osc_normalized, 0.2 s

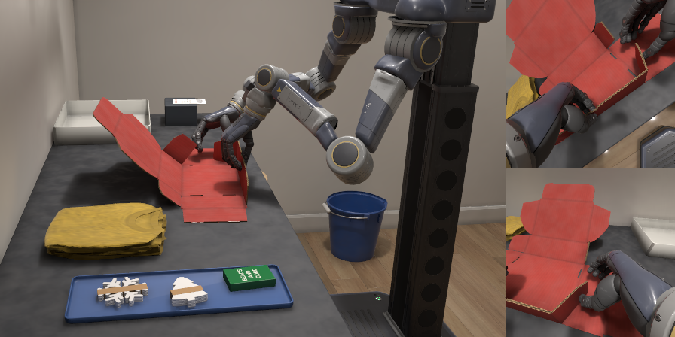R 505 -129 822, 17 57 -81, 98 -15 11, 48, tips 15 15 125, 21 78 125, 4 78 125, -12 78 122, -28 80 109. L 444 42 833, -20 2 -98, -97 13 20, 0, tips 16 -42 123, 21 -55 124, 4 -55 124, -13 -53 121, -28 -54 109. Base. Camera 690 1541 1355, -17 -93 -33, -98 17 3

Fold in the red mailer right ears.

[0.056, 0.206, 0.002, 0.112, 0.090, 0.078, 0.03, 0.000, 0.000, 0.000, 0.000, 0.000, 0.000, 0.000, 0.000, 0.000, 0.000, 0.000, 0.000, 0.000, 0.000, 0.000, 0.000, 0.000, 0.000, 0.000, 0.000, 0.000, 1.00, 0.000, 0.000, 0.000, 0.000, 0.000, 0.000, 0.000, 0.000, 0.000, 0.000, 0.000, 0.000, 0.000, 0.000, 0.000, 0.000, 0.000, 0.000]
